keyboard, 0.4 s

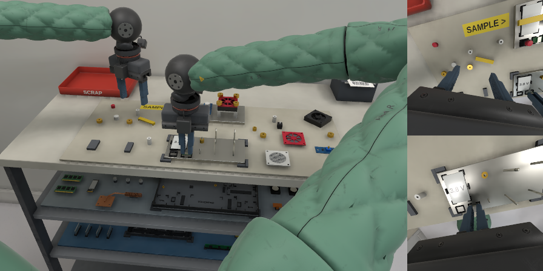R -40 528 690, 0 100 0, 100 0 -10, 8. L -201 475 867, 0 100 0, 86 0 -52, 68. Camera 569, 0 58 82, 100 -1 0

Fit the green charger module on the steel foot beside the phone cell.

R> a1 f4 x7
